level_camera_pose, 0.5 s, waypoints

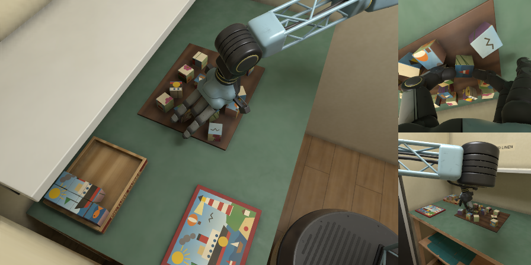R 44 689 524, -17 98 14, -79 -5 -62, 32, tips 0 -30 158, 30 116 164, 0 26 160, -30 118 163. Camera 738, 1 84 54, 100 -1 0
R511672381483598514421495438032t500500500i500500500m500500500r500500500

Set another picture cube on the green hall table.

R514659376482598512429495430017t500502500i500494504m500497499r500499501
